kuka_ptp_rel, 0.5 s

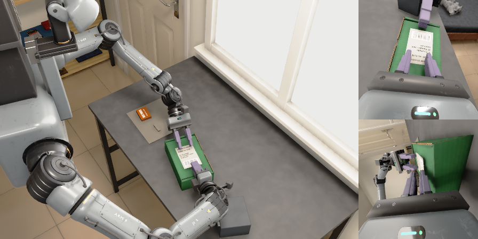R joints 50 42 -80 76 -27 45 -54, 512 -75 871, 1 97 -24, -1 -24 -97, 12. L joints 80 36 -120 84 -9 31 -119, 516 47 862, -2 -83 -56, -100 1 3, 37. Torso joints 427. Base. Camera 169 -895 2111, 22 64 -74, 94 -34 -1

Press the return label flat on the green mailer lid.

R: PTP_REL {A1 3.25, A2 10.99, A3 3.51, A4 8.76, A5 -3.95, A6 2.85, A7 3.35}
R: GRIP(59.8)
L: PTP_REL {A1 -0.76, A2 -2.94, A3 1.18, A4 -0.62, A5 -0.22, A6 -2.10, A7 1.32}
